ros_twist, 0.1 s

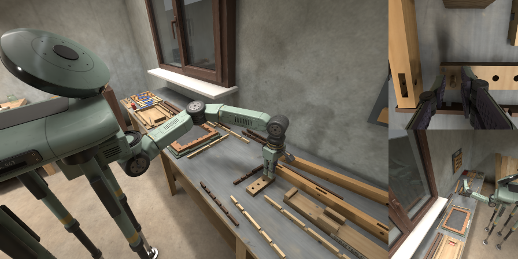R 737 -307 51, 0 0 -100, -100 -1 0, 22. Base. Camera 187 -646 672, 41 75 -52, 83 -54 -12

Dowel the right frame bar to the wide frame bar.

twist: {linear: {x: -0.001, y: 0.000, z: -0.014}, angular: {x: 0.00, y: 0.00, z: 0.00}}
gripper: {position: 0.022}
cmd_vel: {linear: {x: 0.000, y: 0.000}, angular: {z: 0.00}}
